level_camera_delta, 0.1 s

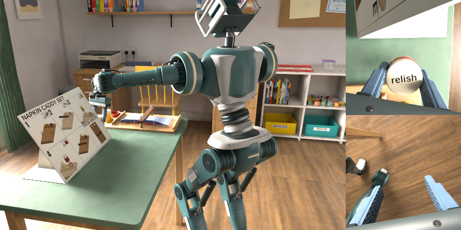R 246 459 1684, 0 100 0, 40 0 92, 70. L -396 537 1389, -10 98 -19, -90 -1 44, 50. Base. Camera 611, 0 35 94, 100 1 0

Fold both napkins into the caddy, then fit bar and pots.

R500500500 L504450521500519500490 B500500500
